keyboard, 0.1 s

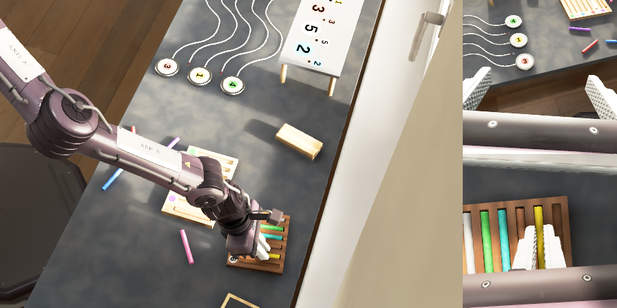R 111 1365 658, 44 89 -7, -16 0 -99, 9. L -272 1145 1239, 62 62 -48, -61 1 -79, 110. Camera 2135, 3 83 55, 100 -3 0

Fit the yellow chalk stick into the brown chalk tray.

R> d1 z4
